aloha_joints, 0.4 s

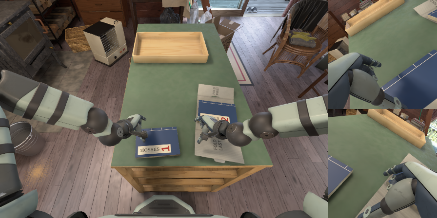R joints 128 41 21 136 8 35 -20, 421 -140 901, 0 38 -92, 100 1 0, 60, tips 13 -10 103, 13 89 104, 5 37 63, -8 34 56. L joints 121 28 36 134 24 42 2, 428 82 898, 3 -37 -93, -100 -4 -1, 61, tips 13 10 103, 13 -89 104, 5 -37 63, -9 -33 55. Torso joints 735. Base. Head 0 54. Camera 127 -2 1458, 58 0 -81, 0 -100 0
[2.109, 0.486, 0.622, 2.341, 0.412, 0.741, 0.040, 0.75, 0.013, 0.010, 0.103, 0.013, -0.089, 0.104, 0.005, -0.037, 0.063, -0.009, -0.033, 0.055, 2.234, 0.712, 0.372, 2.377, 0.141, 0.615, -0.352, 0.75, 0.013, -0.010, 0.103, 0.013, 0.089, 0.104, 0.005, 0.037, 0.063, -0.008, 0.034, 0.056, 0.735, 0.000, 0.000, 0.000, 0.002, 0.944]

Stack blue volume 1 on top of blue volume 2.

[2.050, 0.777, 0.494, 2.444, 0.237, 0.840, -0.324, 0.75, 0.013, 0.010, 0.103, 0.013, -0.088, 0.104, 0.005, -0.037, 0.063, -0.009, -0.033, 0.056, 2.084, 0.515, 0.480, 2.398, 0.151, 0.791, -0.215, 0.75, 0.013, -0.010, 0.104, 0.013, 0.090, 0.104, 0.005, 0.037, 0.063, -0.008, 0.034, 0.056, 0.735, 0.000, 0.000, 0.000, 0.002, 0.944]
